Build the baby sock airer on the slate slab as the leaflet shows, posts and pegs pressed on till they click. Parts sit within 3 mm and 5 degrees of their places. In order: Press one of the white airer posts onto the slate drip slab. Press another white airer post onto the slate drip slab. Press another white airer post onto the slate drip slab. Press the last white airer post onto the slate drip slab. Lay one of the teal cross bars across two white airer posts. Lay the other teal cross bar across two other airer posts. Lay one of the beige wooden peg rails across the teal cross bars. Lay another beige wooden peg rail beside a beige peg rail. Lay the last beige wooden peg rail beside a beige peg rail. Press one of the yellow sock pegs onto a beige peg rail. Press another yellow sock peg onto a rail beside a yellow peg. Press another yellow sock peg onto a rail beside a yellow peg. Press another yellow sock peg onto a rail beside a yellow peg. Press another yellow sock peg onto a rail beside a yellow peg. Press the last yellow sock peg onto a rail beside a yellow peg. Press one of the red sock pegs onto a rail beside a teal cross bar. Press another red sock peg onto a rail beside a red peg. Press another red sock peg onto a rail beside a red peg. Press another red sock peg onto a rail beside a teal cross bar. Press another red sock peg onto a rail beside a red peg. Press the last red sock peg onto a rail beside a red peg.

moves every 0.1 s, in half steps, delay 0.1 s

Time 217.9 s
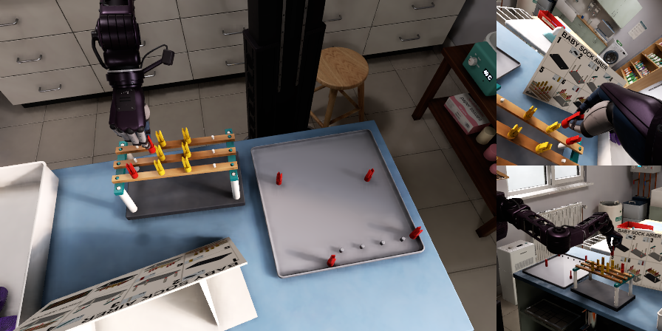C558 R438643355501600495504495400000t513531604i513547605m506537554r492535548l482535544e430605447

R432558529
R458560519
R479554509
R494536504500498500500
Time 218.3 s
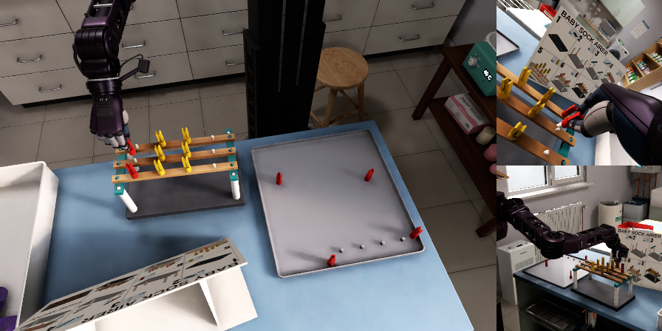C558 R428654360500600496506496400000t513531604i513547605m506537554r492535548l482535544e431608451

hold
hold
R503500499
hold
hold
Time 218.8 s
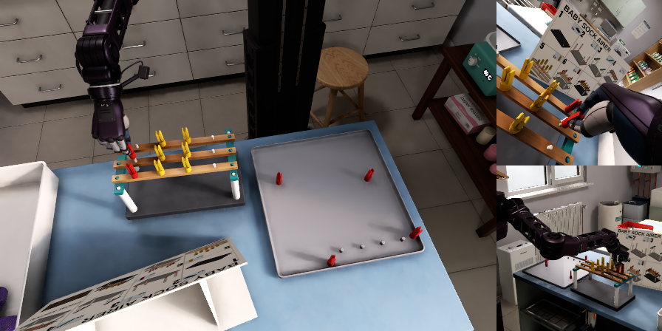C558 R427656360501600496507495400000t513531604i513547605m506537554r492535548l482535544e431608451

hold
hold
R504498500
R507498499
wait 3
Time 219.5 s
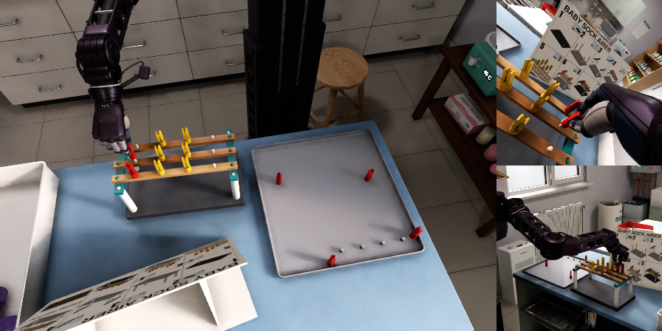C558 R428656360501600496507495400000t513531604i513547605m506537554r492535548l482535544e431608451

hold
R503500499
R503502497499502502500
R503504497
R504508500
R502510501t502508498r500501500
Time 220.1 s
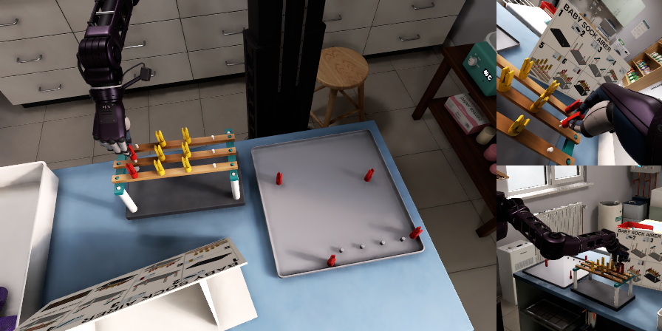C558 R428657359500600495506495400000t513531604i513547605m506537554r492535548l482535544e431608451

R502512501
R503512499
R504512500
R503510499
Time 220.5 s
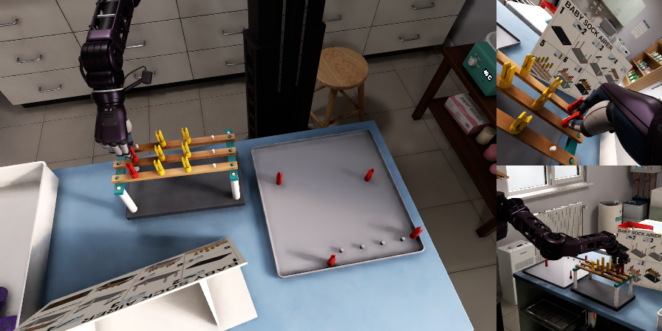C558 R428659359500600495506495400000t513531605i513547605m506537554r492536548l482535544e431609450

R503512499
R503512499
R504512502e503512497
R502516501
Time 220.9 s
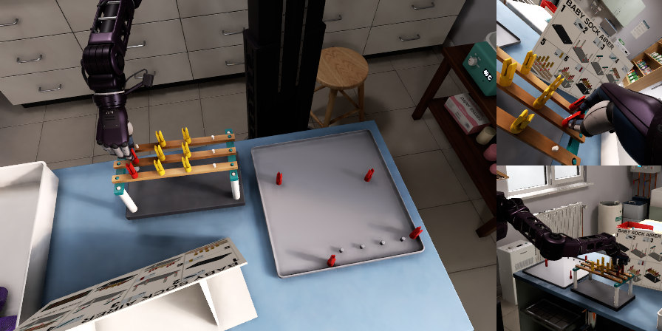C558 R428661359500600495506495400000t513531605i513547605m506537554r492536548l482535544e431610450

R502518501
R503518499
R503520499
R503524499
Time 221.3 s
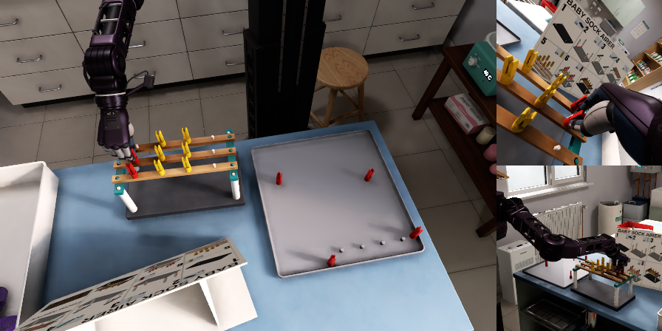C558 R428662359500600494506494400000t513531605i514547605m506537554r492536548l482535544e431611450

R503526499t500508498
R501502498
hold
hold
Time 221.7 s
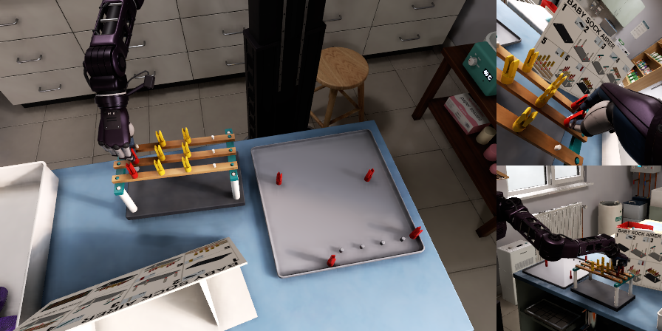C558 R428662359500600495506495400000t513531605i514547605m506537554r492536548l482535544e431610450

hold
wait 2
R503502499t500504499i500497499
R502500501t500499500i500499500
R502498501t500498500i500502500
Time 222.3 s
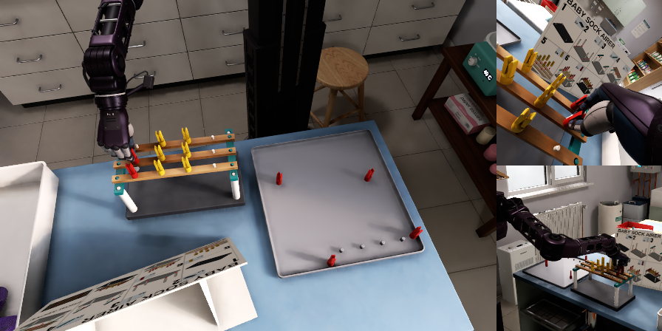C558 R428662359500600495506495400000t513530605i513547605m506537554r492536548l482535544e431610450

R504494500t500496500i500504500
R504488500t500489500i499511500m500500502r500500501l500500501
R504480500t500488499i499513500m500501503r500499504l500499503
R507468499500498500500t500492499i499509500m500500504
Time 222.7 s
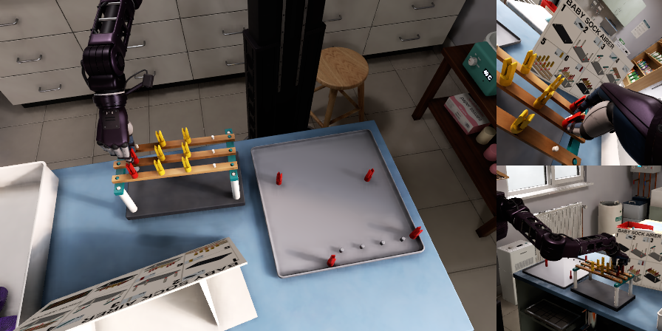C558 R428660359500600495506495400014t513521605i513557605m506537556r492535550l482535545e431609450

R515456495500496500500m500500503r500498505l501499504
R536444485499488502500m500499504l501499502
R560440475500480504500m500500504l501499502e496486472
R584446463500470506500m500500502r500500501l500500501
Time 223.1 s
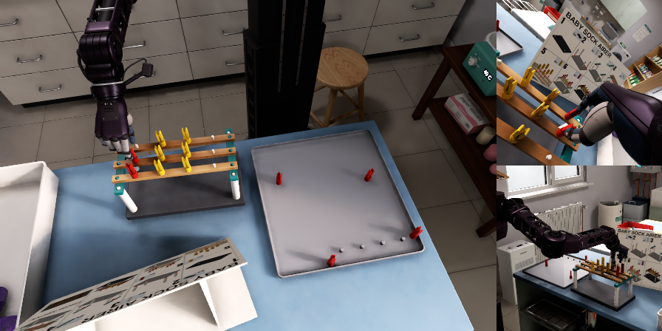C558 R433650357499600495513495401019t513517604i512561605m506536561r492533554l482533549e430606448

R600454456500464506500t500501500m500500501l500500501
R610468452498460506500r500500501l500500501
R614478454498460506500
R614488454498460506500
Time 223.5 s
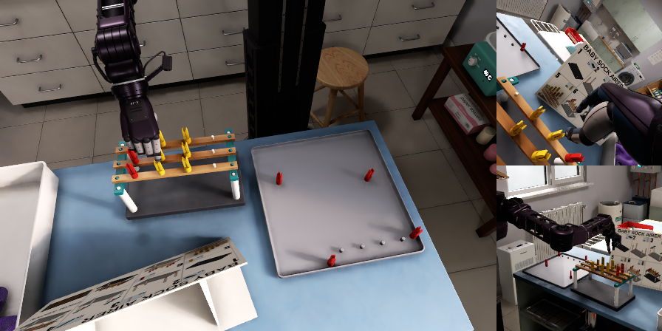C558 R453643348496600493538495407018t513518604i512561605m506536562r492534555l482533550e430602437

R612492453498460506500e512474417
R612498453496458505500e518472414
R612502453495458507500e525470413
R609508456496460505500
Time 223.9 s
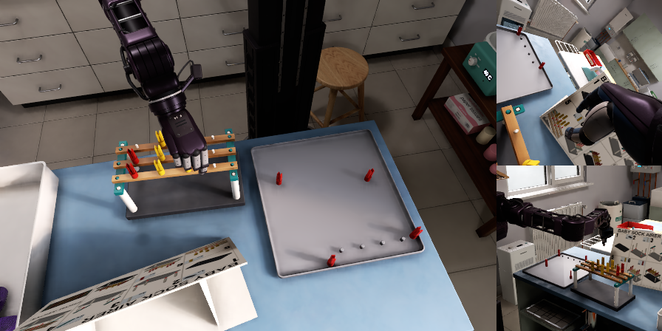C558 R474643339494599490562496421018t513518604i512561605m506536562r492533556l482533550e433596421

R602510457494464504500
R588514465495468502500
R572514471495474502500
R551516482497482503500
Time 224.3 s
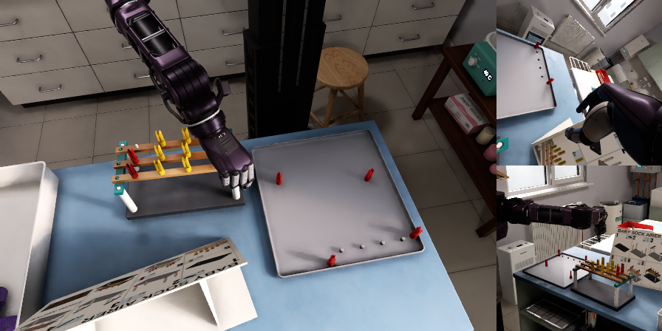C558 R491645331494599486577496437018t513518604i512561605m506536562r492533556l482533550e440590406

R533516488497488501500
R517510496
hold
hold
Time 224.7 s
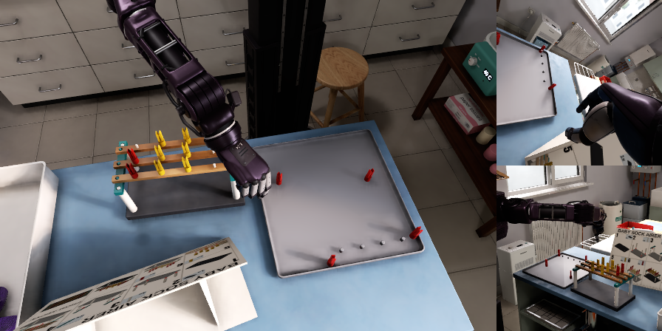C558 R495648329495599485581495441018t513518604i512561605m506536562r492533556l482533550e442588402

hold
hold
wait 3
R500500504
hold
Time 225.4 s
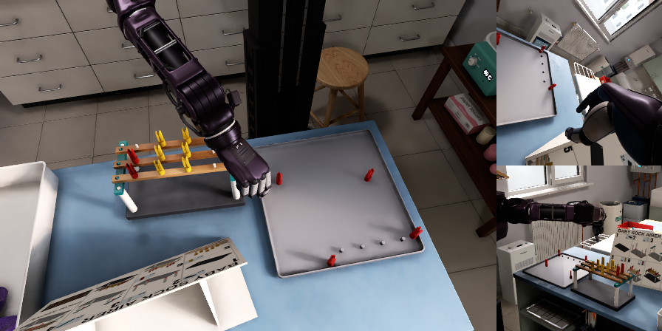C558 R495648330495599485580495441018t513518604i512561605m506536562r492533556l482533550e442588402

hold
R504498502
hold
R504502502
R501514503e500518500
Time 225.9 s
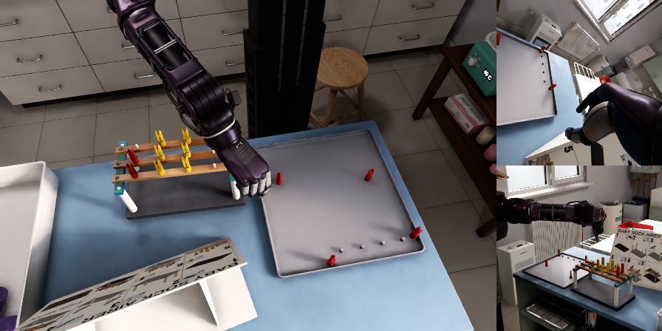C558 R495648330495599485580495441018t513518604i512561605m506536562r492533556l482533550e442588402

R501532503e499536502
R502548501e500552500
R502558501e501554498
R502560501e501552498
